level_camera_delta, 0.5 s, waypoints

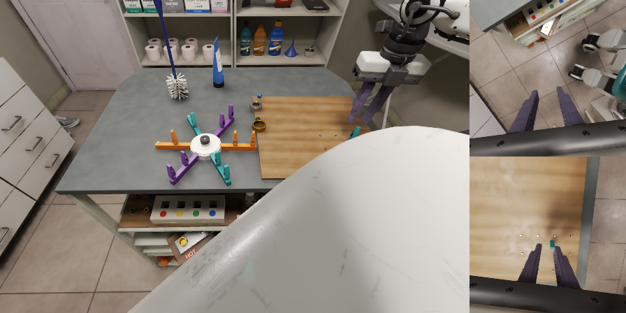R 336 367 439, 0 100 0, 99 0 -12, 27. L -328 279 16, 0 100 0, 95 0 -33, 40. Base. Head -42 50. Camera 457, 0 77 64, 100 0 0

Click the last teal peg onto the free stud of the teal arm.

R511541497500500500500 L500500500500500500500 B500500500 E501500
